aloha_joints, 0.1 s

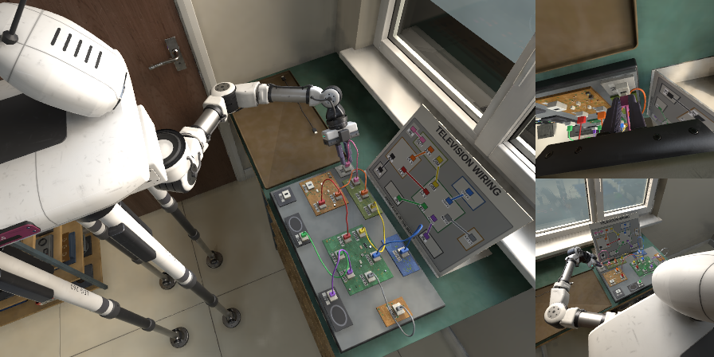R joints -57 80 87 92 -114 -73 61, 774 -34 76, -2 -63 -78, 100 -1 -1, 14. Torso joints 594. Base. Camera 377 -591 1006, 11 54 -83, 93 -36 -11
[-1.002, 1.405, 1.524, 1.609, -1.993, -1.267, 1.059, 0.13, 0.594, 0.000, 0.000, 0.000]

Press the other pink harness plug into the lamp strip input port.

[-1.007, 1.396, 1.530, 1.617, -1.984, -1.261, 1.059, 0.00, 0.594, 0.000, 0.000, 0.000]
